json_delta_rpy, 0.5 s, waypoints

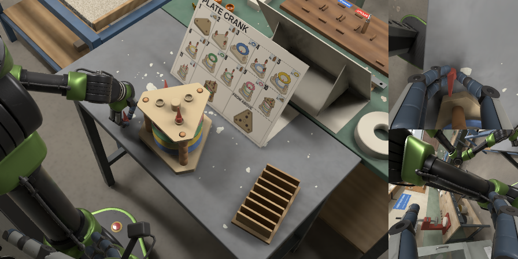R 121 -346 1420, -52 79 -32, 55 2 -83, 126, tips 0 -75 146, 12 74 147, -12 74 147. L 300 217 872, 0 1 -100, 86 51 0, 8, tips 0 13 145, 12 -13 147, -12 -11 146. Base. Camera 228 -602 2019, 19 51 -84, 94 -35 0

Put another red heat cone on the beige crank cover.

{"right": {"position": {"x": -0.1, "y": 0.1, "z": 0.0}}, "left": {"position": {"x": 3.4, "y": -3.1, "z": 40.3}, "rotation": {"roll": 0.0, "pitch": 0.0, "yaw": 0.5}, "grip": 0.00, "thumb": {"thumb_x": 0.0, "thumb_y": -6.4, "thumb_z": -2.1}, "index": {"index_x": 0.0, "index_y": 6.4, "index_z": -2.0}, "middle": {"middle_x": 0.0, "middle_y": 4.0, "middle_z": -1.0}}, "base": {"forward": -0.1, "left": 0.2, "turn_left": 0.0}}
